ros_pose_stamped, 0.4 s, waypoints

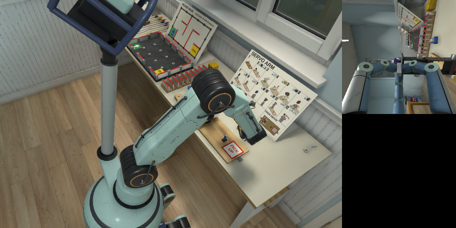R 437 181 1005, 7 100 -1, -48 3 -88, 3, tips 0 -12 133, 10 7 133, -4 3 131. Base. Camera -125 -412 1734, 30 59 -75, 90 -44 2
pose: {position: {x: 0.4366, y: 0.1812, z: 1.0051}, orientation: {x: -0.681, y: 0.201, z: 0.149, w: 0.688}}
gripper: {position: 0.0034}
thumb: {thumb_x: 0.0000, thumb_y: -0.0121, thumb_z: 0.1326}
index: {index_x: 0.0095, index_y: 0.0069, index_z: 0.1326}
middle: {middle_x: -0.0044, middle_y: 0.0027, middle_z: 0.1308}
base: {forward: 0.0000, left: 0.0000, turn_left: 0.000}

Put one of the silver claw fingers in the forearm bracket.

pose: {position: {x: 0.4339, y: 0.1812, z: 1.0675}, orientation: {x: -0.695, y: 0.140, z: 0.103, w: 0.698}}
gripper: {position: 0.0000}
thumb: {thumb_x: 0.0000, thumb_y: -0.0079, thumb_z: 0.1300}
index: {index_x: 0.0035, index_y: 0.0000, index_z: 0.1276}
middle: {middle_x: -0.0029, middle_y: 0.0019, middle_z: 0.1296}
base: {forward: 0.0000, left: 0.0001, turn_left: 0.000}
